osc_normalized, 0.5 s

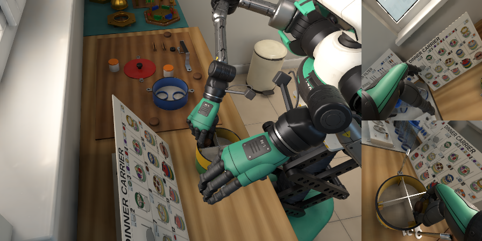R 471 63 89, -6 6 -100, 72 69 0, 18, tips 17 24 124, 15 69 125, 6 45 64, -10 42 57, -22 42 52. L 504 334 316, 0 0 -100, -100 0 0, 96, tips 15 12 123, 21 -106 124, 4 -106 125, -13 -107 122, -28 -104 102. Base. Camera 669 597 802, -14 -66 -74, -98 18 2

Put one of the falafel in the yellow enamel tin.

[-0.004, -0.002, -0.005, -0.003, 0.001, -0.005, 0.61, 0.006, -0.041, 0.007, -0.006, 0.050, 0.010, 0.000, 0.000, 0.000, 0.000, 0.000, 0.000, 0.000, 0.000, 0.000, 0.000, 0.000, 0.000, 0.000, 0.000, 0.000, -1.00, 0.000, 0.000, 0.000, 0.000, 0.000, 0.000, 0.000, 0.000, 0.000, 0.000, 0.000, 0.000, 0.000, 0.000, 0.000, 0.000, 0.000, 0.000]
